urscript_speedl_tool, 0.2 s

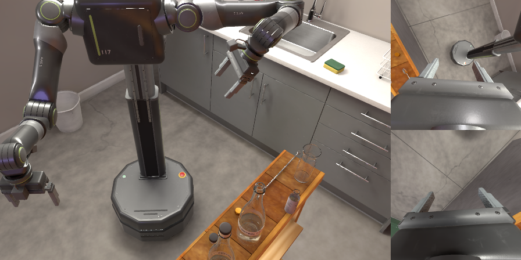R -475 839 533, 0 100 0, 100 0 3, 110. L 93 617 826, -52 85 4, -29 -22 93, 84. Camera 937, 0 71 71, 100 0 0

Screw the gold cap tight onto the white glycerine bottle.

speedl(in_tool([-0.003, 0.004, 0.001, 0.00, 0.00, 0.00]), a=5) # right
rq_move(0) # right
speedl(in_tool([-0.040, -0.143, 0.064, 0.12, 0.25, -1.63]), a=5) # left
rq_move(67) # left
